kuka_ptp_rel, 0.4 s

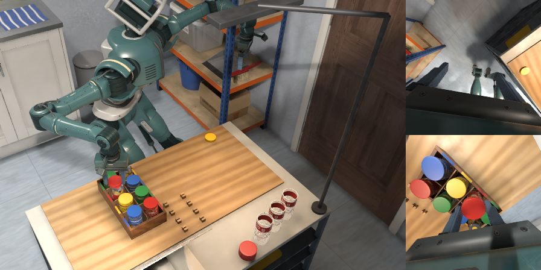R joints 94 119 -86 112 -89 97 -118, 214 -564 161, 1 0 -100, -93 -37 -1, 51. L joints 114 52 -99 98 -74 97 -134, 461 264 252, 0 0 -100, 0 -100 0, 110. Torso joints 332. Base. Camera 813 -1416 1292, -23 71 -67, 94 33 4

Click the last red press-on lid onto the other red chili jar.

R: PTP_REL {A1 -1.86, A2 1.62, A3 -5.97, A4 3.77, A5 -2.27, A6 -7.19, A7 3.16}
R: GRIP(39.7)
